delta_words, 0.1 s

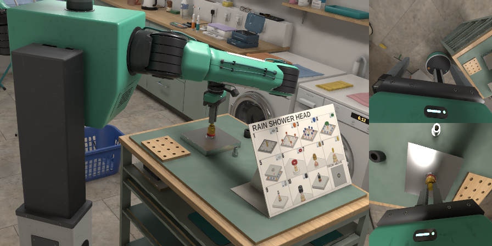R 167 717 1659, 0 100 0, -51 0 -86, 12. L -407 431 1857, 0 100 0, 96 0 -27, 110. Base. Camera 837, 3 41 91, 100 -7 0

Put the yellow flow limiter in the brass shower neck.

R left 1 down 5 near 1 ccw 10 close 4 L right 0 B500500500
